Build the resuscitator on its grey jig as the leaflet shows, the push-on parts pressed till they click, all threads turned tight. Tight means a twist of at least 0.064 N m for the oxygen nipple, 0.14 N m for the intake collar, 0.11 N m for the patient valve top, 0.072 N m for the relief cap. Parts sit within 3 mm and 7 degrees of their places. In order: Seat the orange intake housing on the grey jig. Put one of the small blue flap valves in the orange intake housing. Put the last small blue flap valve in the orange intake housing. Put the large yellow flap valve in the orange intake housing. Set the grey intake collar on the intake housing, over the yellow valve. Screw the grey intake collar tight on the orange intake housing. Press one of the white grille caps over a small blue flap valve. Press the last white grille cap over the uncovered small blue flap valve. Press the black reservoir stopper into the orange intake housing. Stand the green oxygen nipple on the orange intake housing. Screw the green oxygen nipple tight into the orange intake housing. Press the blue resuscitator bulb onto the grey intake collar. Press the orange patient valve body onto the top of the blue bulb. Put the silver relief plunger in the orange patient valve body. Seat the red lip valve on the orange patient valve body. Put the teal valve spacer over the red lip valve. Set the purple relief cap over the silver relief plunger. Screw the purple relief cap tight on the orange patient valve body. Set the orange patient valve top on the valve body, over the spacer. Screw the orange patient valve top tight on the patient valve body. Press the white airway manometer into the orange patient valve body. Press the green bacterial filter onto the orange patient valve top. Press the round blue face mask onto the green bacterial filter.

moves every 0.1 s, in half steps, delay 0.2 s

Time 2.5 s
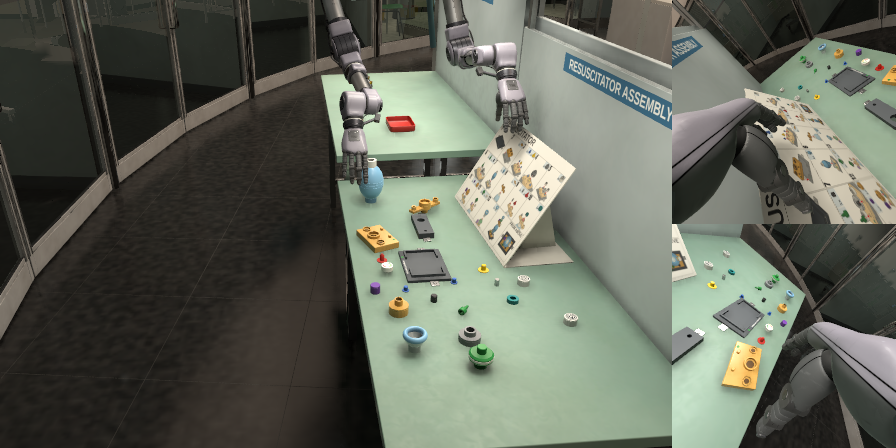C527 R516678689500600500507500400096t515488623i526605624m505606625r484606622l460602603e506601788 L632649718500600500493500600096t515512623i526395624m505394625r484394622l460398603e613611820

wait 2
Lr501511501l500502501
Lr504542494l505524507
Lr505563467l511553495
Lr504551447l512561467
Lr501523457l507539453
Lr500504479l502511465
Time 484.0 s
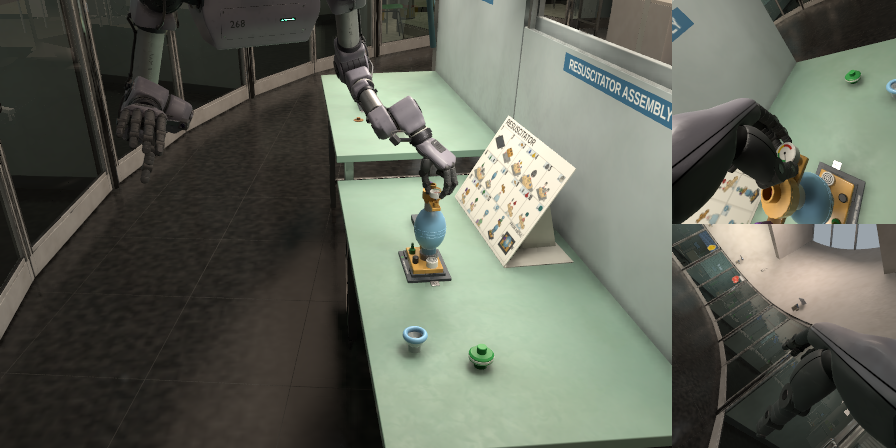C527 R418593497500566424540431440096t515488623i526605624m505606625r484606622l460602603e376611614 L564662616500600500417500555025t515474624i522434625m505435625r488457556l472459551e510597702

L503510501
L500506500
L500506500
L500506500
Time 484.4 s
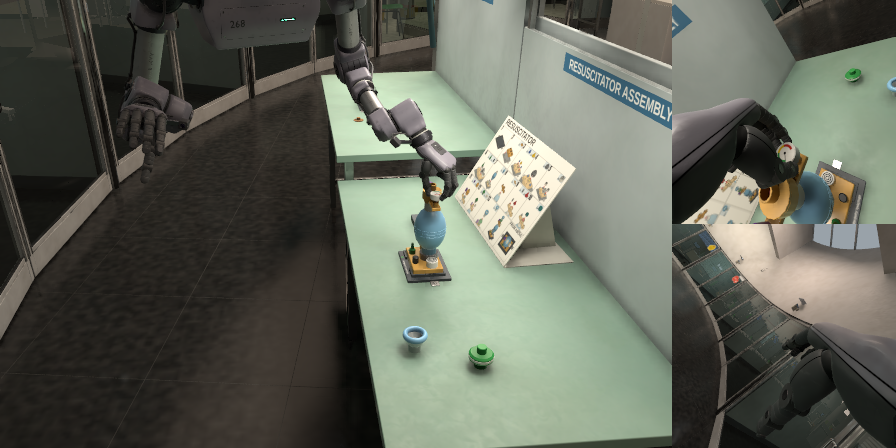C527 R418593497500566424540431440096t515488623i526605624m505606625r484606622l460602603e376611614 L564664617500600500417500555025t515474624i522434625m505435625r488457556l472459551e510597702

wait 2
L500500500
hold
L500502500t507456479i498525490m500523489
L500506500t507454476i498526489m500524487
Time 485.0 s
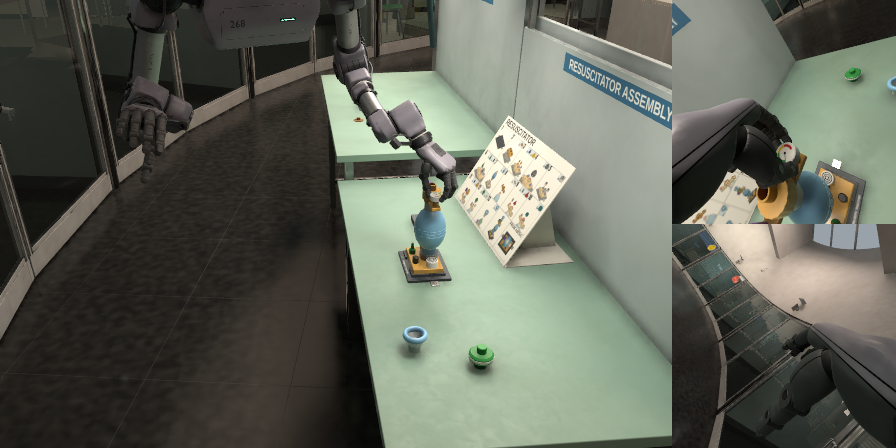C527 R418593497500566424540431440096t515488623i526605624m505606625r484606622l460602603e376611614 L564665617500600500417500555025t515474624i522434625m505435625r488457556l472459551e509597702

L499510498t507453476i498527489
L499512498
L500514500
L499518503
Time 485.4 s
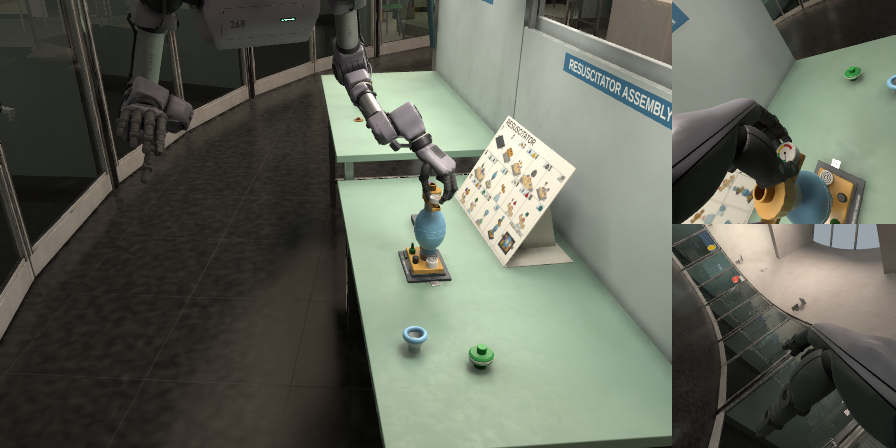C527 R418593497500566424540431440096t515488623i526605624m505606625r484606622l460602603e376611614 L564667616500600500417500555025t516474624i522434625m505435625r488457556l472459551e509598701

L498522504
L498528504t506452475i498525490m500523489
L498532504
L496530505
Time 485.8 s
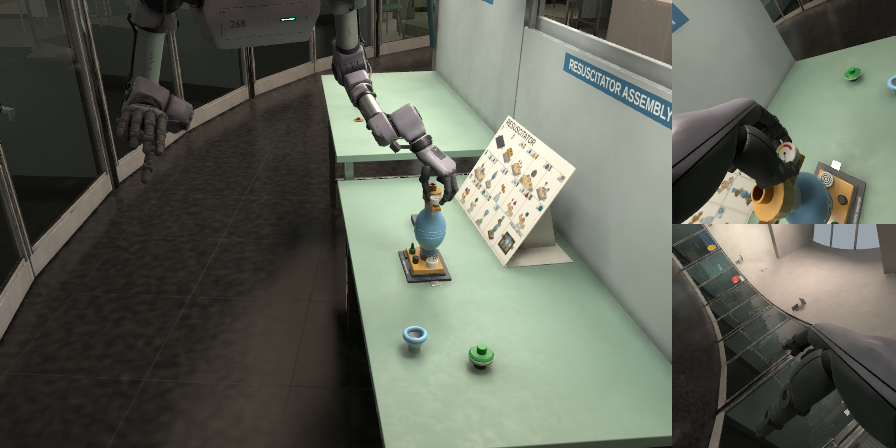C527 R418593497500566424540431440096t515488623i526605624m505606625r484606622l460602603e376610614 L565667616500600499417501556024t515475624i522435625m505436624r488457556l472459551e508598700

hold
hold
L496514505
L496502505
L498498504
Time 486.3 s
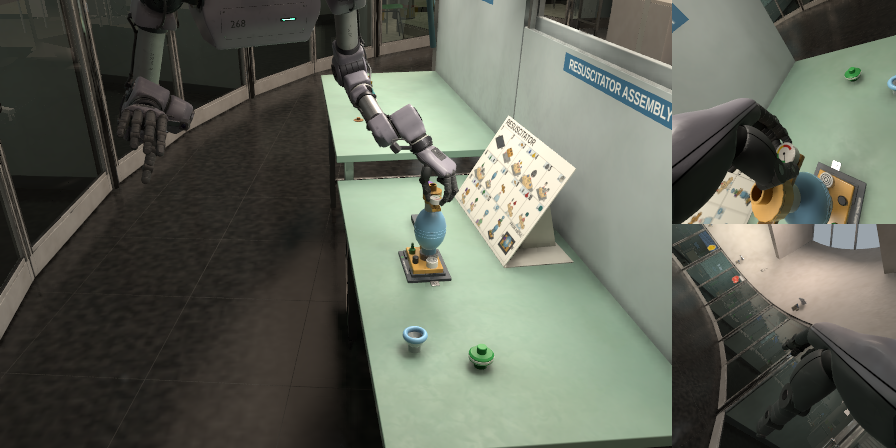C527 R418593497500566424540431440096t515488623i526605624m505606625r484606622l460602603e376611614 L565668616500600499417501556024t515476624i522436625m505437624r488457556l472459551e508598700

L498498504
L498498501
hold
hold
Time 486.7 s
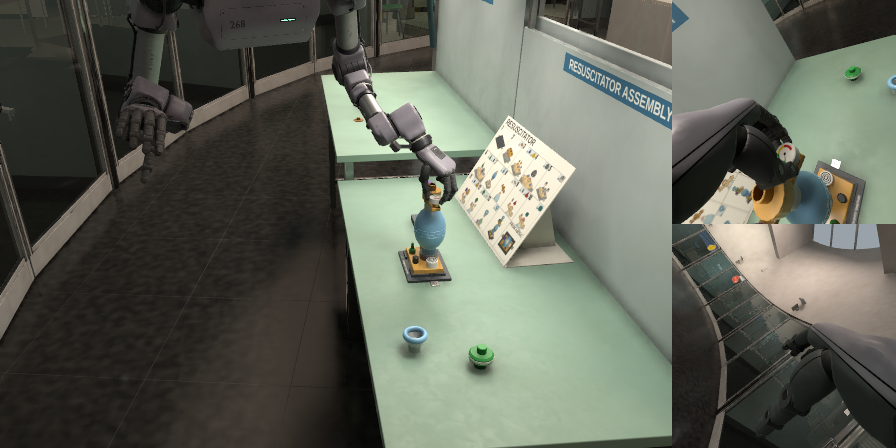C527 R418593497500566424540431440096t515488623i526605624m505606625r484606622l460602603e376611614 L564667616500600500417500555025t515475624i522435625m505436625r488457556l472459551e508598701

L500498500
hold
L500496500
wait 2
Lt504462485i498520493m500518492
Lt501486497i499507498m500507498
Lt500501500i500499500m500499500
hold
Li500499500
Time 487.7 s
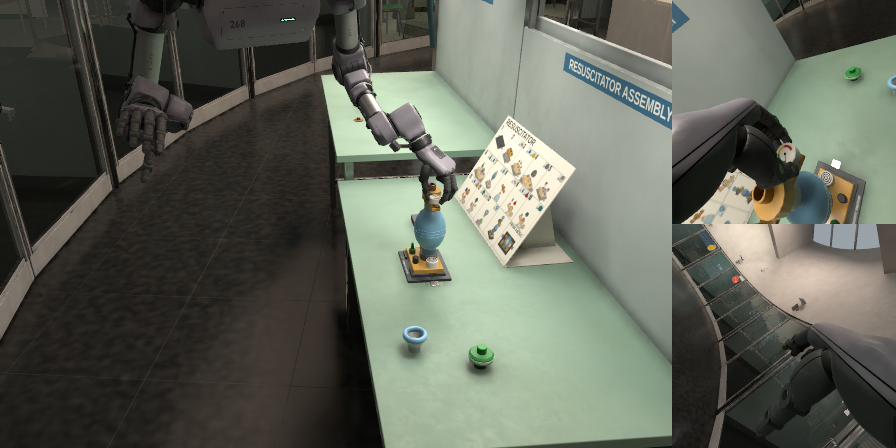C527 R418593497500566424540431440096t515488623i526605624m505606625r484606622l460602603e376611614 L564667616500600500417500555026t515477625i522435625m505435625r488457556l472459551e508598701

Lt500500499m500500499
Lt500502500i500498500m500498500
Lt500505500i501494500m500494500r500501503l500501502
Lt500506500i501490500m500489500r500501505l501502505
Lt500503500i501493500m500493500r500501505l501502506
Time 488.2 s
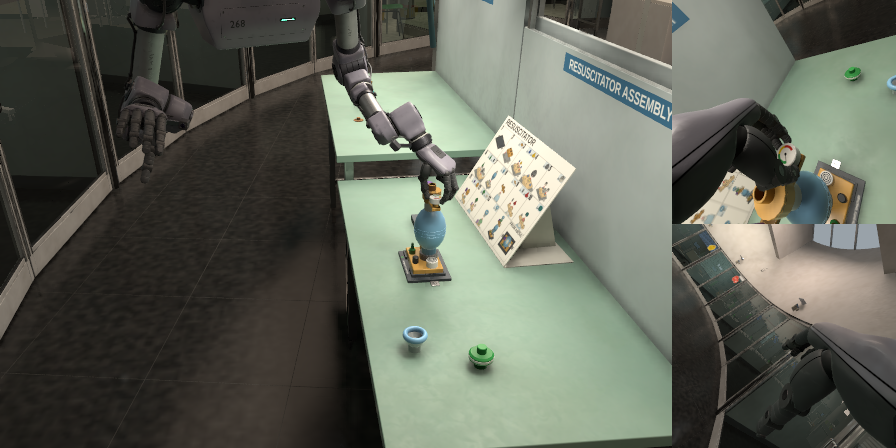C527 R418593497500566424540431440096t515488623i526605624m505606625r484606622l460602603e376611614 L564666616500600500417500555032t515479624i522432626m505432625r488457556l472460551e509598701

Li500497500m500497500r500501505l500502505
Lt500499500r500501505l500501503
Lr500501504l500500502
L500498500t500499500
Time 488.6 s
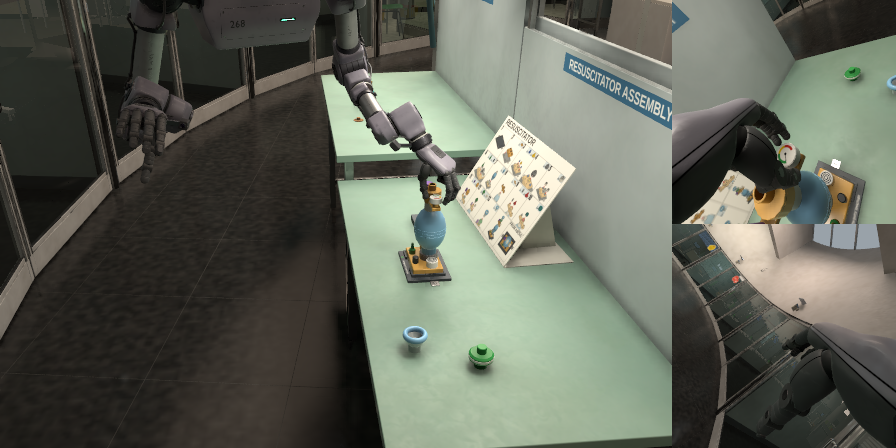C527 R418593497500566424540431440096t515488623i526605624m505606625r484606622l460602603e376611614 L564666616500600500417500555044t515483624i523424626m505424625r489459562l473462558e509598701

L500490500r500501501l500500501
L499476498500502500500
L502464492
L506464468500504500500
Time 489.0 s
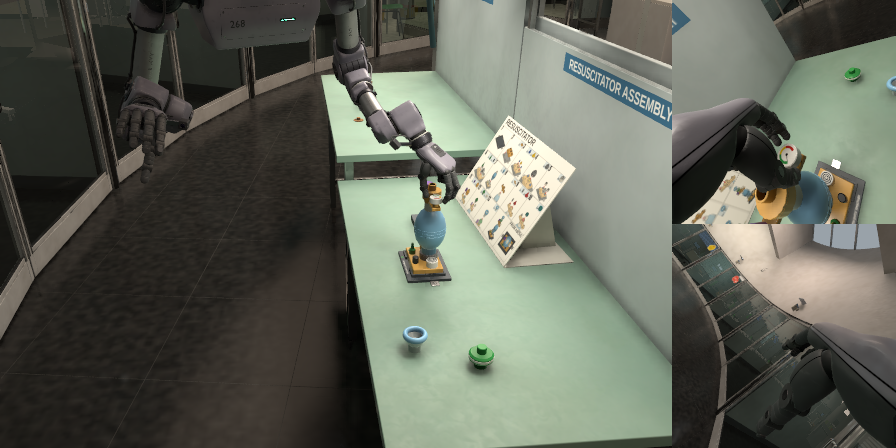C527 R418593497500566424540431440096t515488623i526605624m505606625r484606622l460602603e376611614 L564665616500600500417500556043t515482624i523424626m505424625r489460566l473462559e509597701

L510468441500508500500
L514476418500510500500
L515484405500510500500
L515490398500512500500
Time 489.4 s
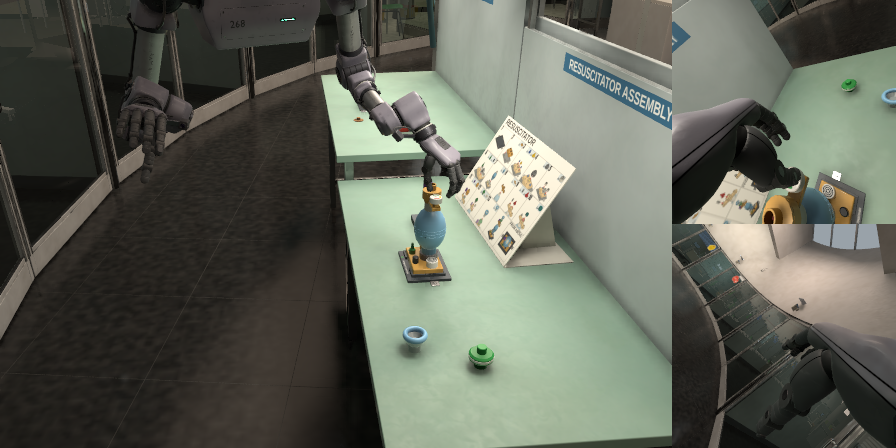C527 R418593497500565424540431440096t515488623i526605624m505606625r484606622l460602603e376611614 L566657607500600500420500559043t515482624i523424626m505424625r489460566l473462559e511600698

L517494399500512500500
L518494398500512500500
L517496399500510500500
L517498399499510498500
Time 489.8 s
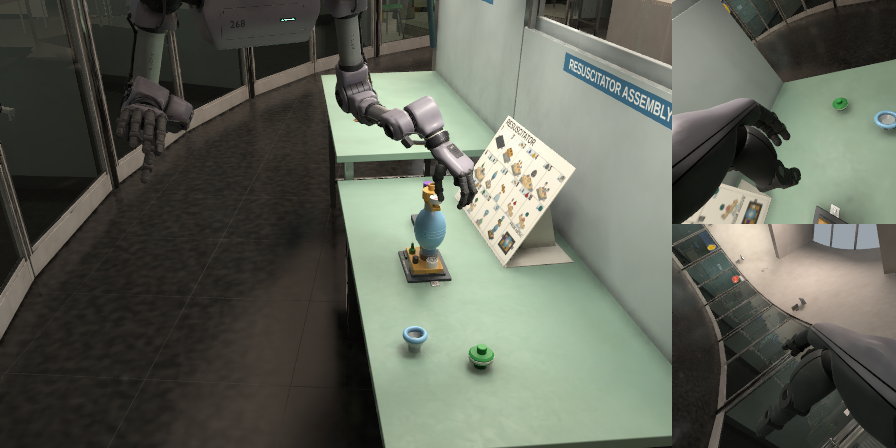C527 R418593497500565424540431440096t515488623i526605624m505606625r484606622l460602603e376611614 L570655585500600500425500566043t515482624i523424626m505424625r489460566l473462559e511611675

L517498399499512498500
L518498401500512500500
L519498400500510500500
L518498398500510500500
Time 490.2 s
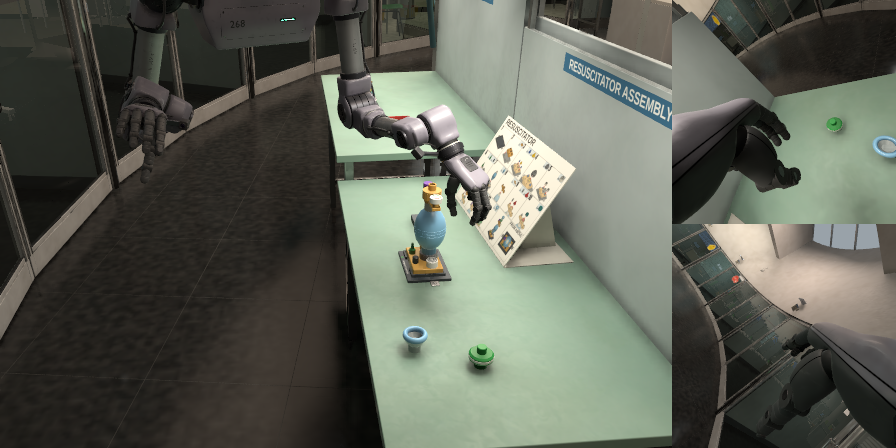C527 R418593497500565424540431440096t515488623i526605624m505606625r484606622l460602603e376611614 L573655563500600500431500573043t515482624i523424626m505424625r489460566l473462559e513615651

L517498399499512498500
L516498407499512498500
L515498412500510500500
L513498423498508501500
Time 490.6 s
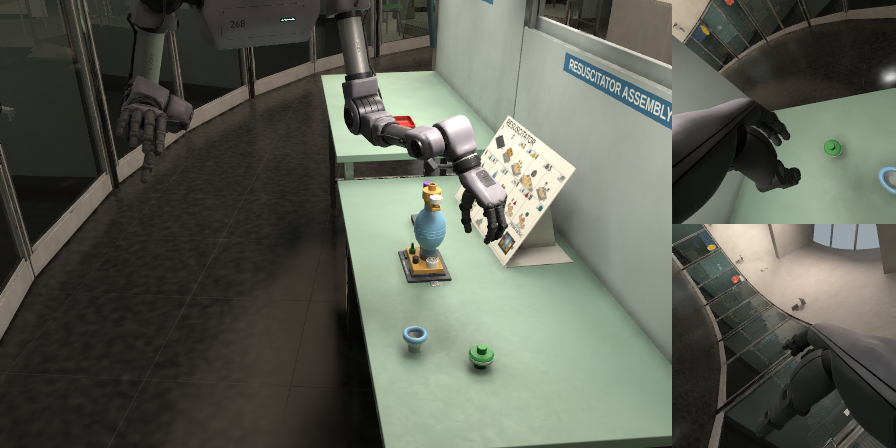C527 R418593497500565424540431440096t515488623i526605624m505606625r484606622l460602603e376611614 L577655540500600501438500578043t515482624i523424626m505424625r489460566l473462559e517613629

L510500434497506499500
L509502451499506498500
L506500461
L503498479
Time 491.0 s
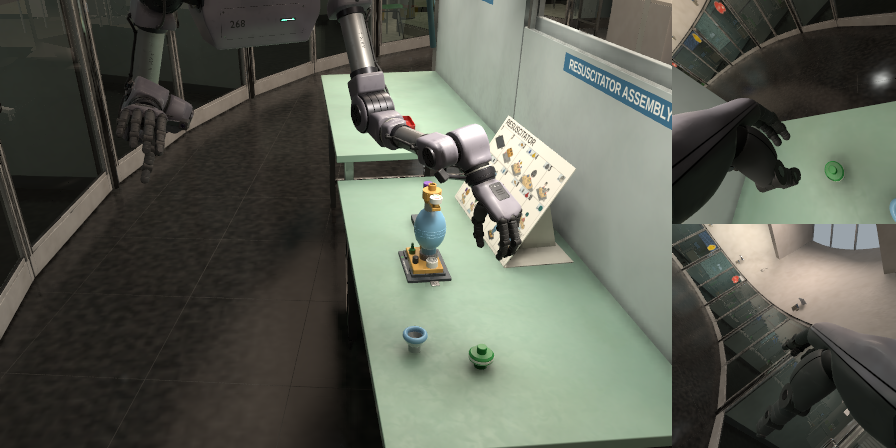C527 R418593497500565424540431440096t515488623i526605624m505606625r484606622l460602603e376611614 L580655524500600500443500582043t515482624i523424626m505424625r489460566l473462559e521607613

hold
hold
hold
hold
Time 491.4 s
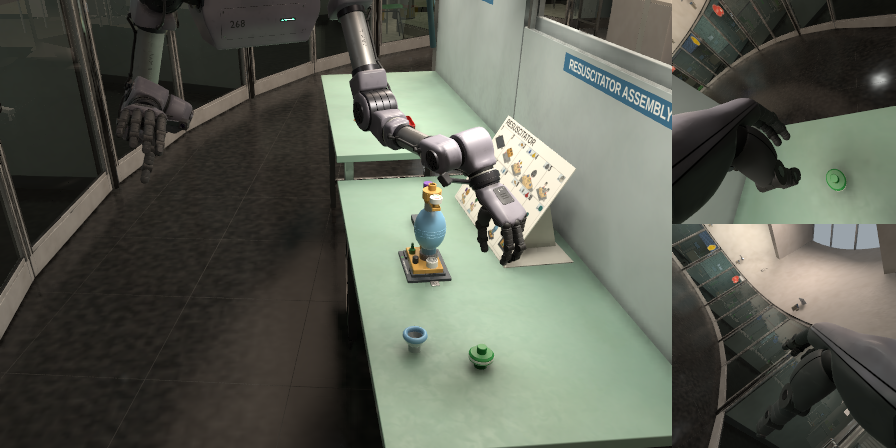C527 R418593497500566424540431440096t515488623i526605624m505606625r484606622l460602603e376611614 L580654520500600500443500582043t515482624i523424626m505424625r489460566l473462559e523604608

R500502500 L500504500
R500510500e500510500 L500510500e502510499
R500522500e500522500 L500520500e502522499
R500532500e499534498 L500532500e500534500
R500540500e498540501 L500540500e500540500
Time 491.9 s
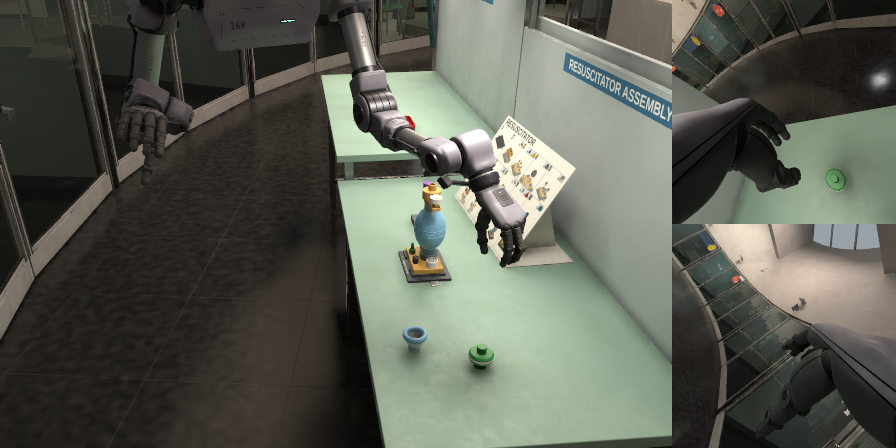C527 R418595497500566424540431440096t515488623i526605624m505606625r484606622l460602603e376611614 L580656520500600500443500582043t515482624i523424626m505424625r489460566l473462559e523605608

R500548500e499540503 L500548500e500540500
R500552500e499540506 L500550500e502540499
R500544500e499540503 L500544500e500540500
R500540500e500540500 L500542500e501542502
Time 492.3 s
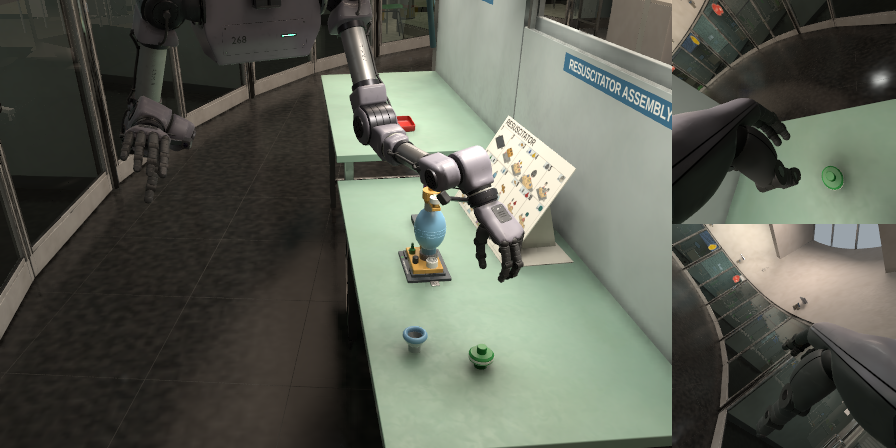C527 R418605497500566425540431440096t515488623i526605624m505606625r484606622l460602603e376619615 L580666520500600500443500582043t515482624i523424626m505424625r489460566l473462559e523613608

R500540500e500540500 L500540500e501540502
R500538500e499540498 L500538500e501540502
R500538500e499540498 L500538500e500540500
R500542500e500542500 L500542500e500542500
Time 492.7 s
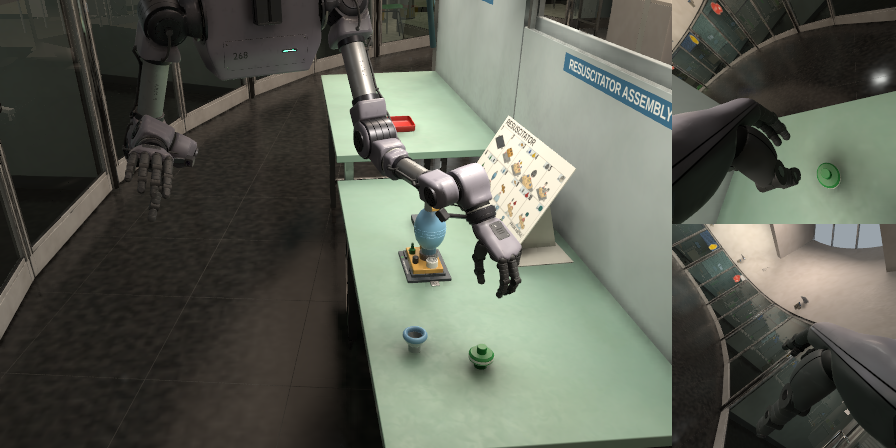C527 R418614497500566424540431440096t515488623i526605624m505606625r484606622l460602603e376628615 L580675520500600500443500582043t515482624i523424626m505424625r489460566l473462559e523622608

R500542500e500540500 L500542500e500540500
R500540500e500540500 L500540500e501542502
R500538500e499540498 L500538500e501540502
R500538500e500540500 L500540500e501540502
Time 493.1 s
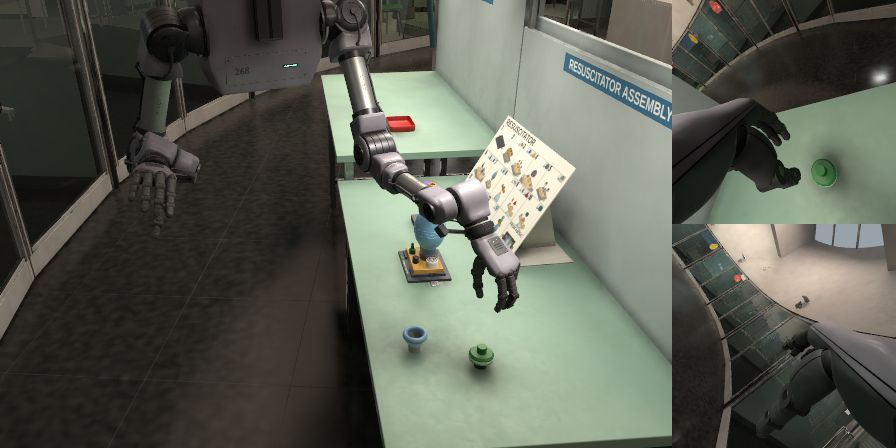C527 R418623497500566424540431440096t515488623i526605624m505606625r484606622l460602603e376637615 L580684520500600500443500582043t515482624i523424626m505424625r489460566l473462559e523631608

R500542500e500540500 L500542500e500540500
R500540500e500540500 L500538500e500540500
R500538500e499540498 L500536500e501540502
R500538500e499540498 L500540500e501540502
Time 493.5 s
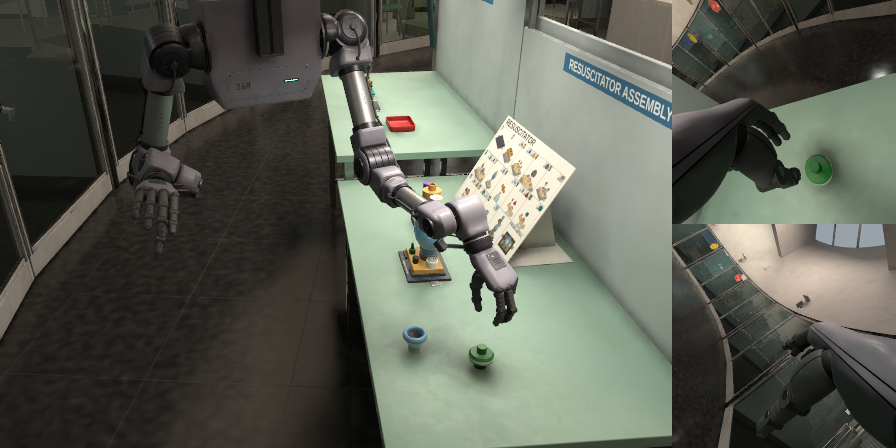C527 R418632497500566424540431440096t515488623i526605624m505606625r484606622l460602603e376646615 L580693520500600500443500582043t515482624i523424626m505424625r489460566l473462559e523640608

R500538500e500540500 L500542500e500540500
R500534500e501540497 L500536500e500540500
R500526500e500538493 L500524500e501538502
R500514500e500524496 L500514500e501524502
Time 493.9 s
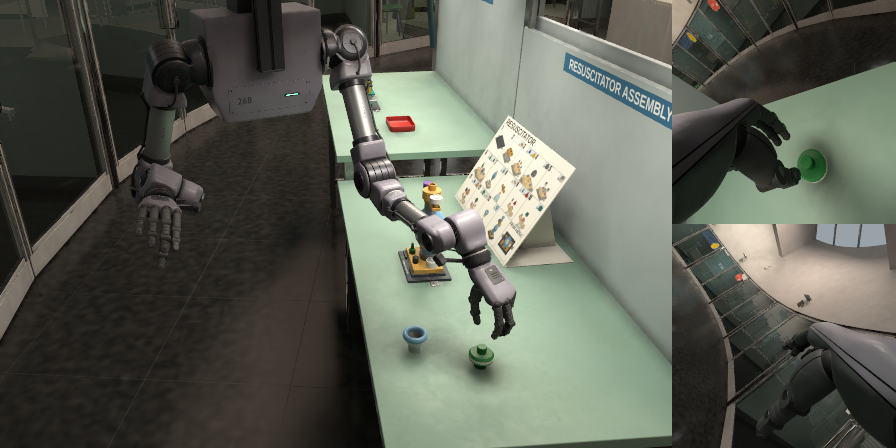C527 R418641497500566424540431440096t515488623i526605624m505606625r484606622l460602603e376655615 L580702520500600500443500582043t515482624i523424626m505424625r489460566l473462559e523649608

hold
hold
hold
hold
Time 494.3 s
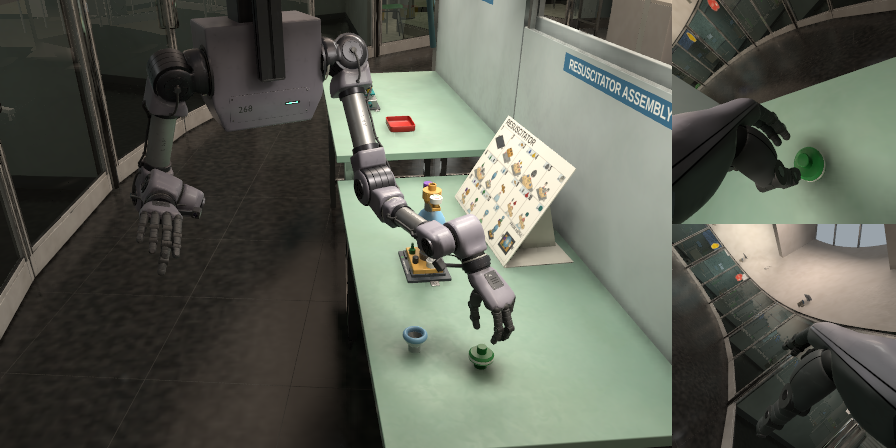C527 R418643497500565424540431440096t515488623i526605624m505606625r484606622l460602603e376660614 L580704520500600500443500582043t515482624i523424626m505424625r489460566l473462559e523654608

hold
L500510500
L500518500
L500518500
L501514502
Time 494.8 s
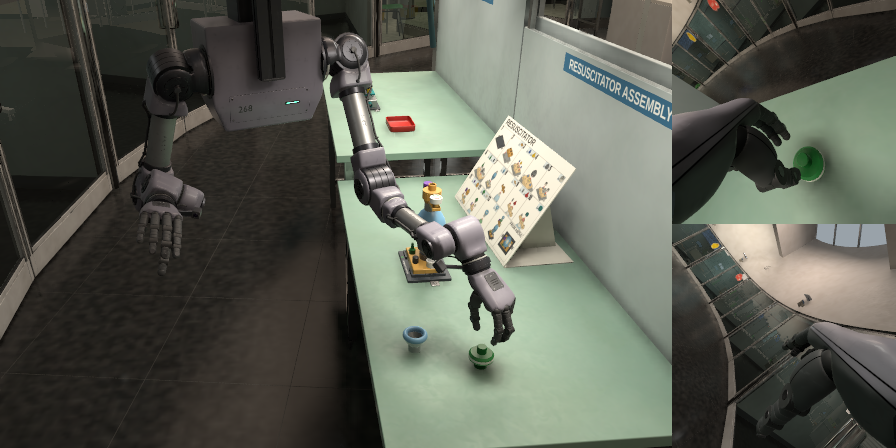C527 R418643497500565424540431440096t515488623i526605624m505606625r484606622l460602603e376660614 L580706520500600500443500582043t515482624i523424626m505424625r489460566l473462559e523654608

L500508500500502500500
hold
hold
hold
